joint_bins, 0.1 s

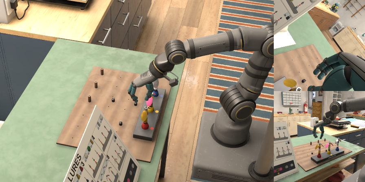R joints -30 -24 -12 124 -8 43 6, 388 104 168, -1 0 -100, 96 28 -1, 23, tips 12 22 104, 20 57 105, 5 57 105. Torso joints 448. Base. Camera 171 1218 1232, 15 -72 -67, -97 -23 3

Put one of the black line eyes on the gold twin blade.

118 139 110 125 149 123 95 74 128 128 128 128 128 128 128 128 128 128 128 128 128
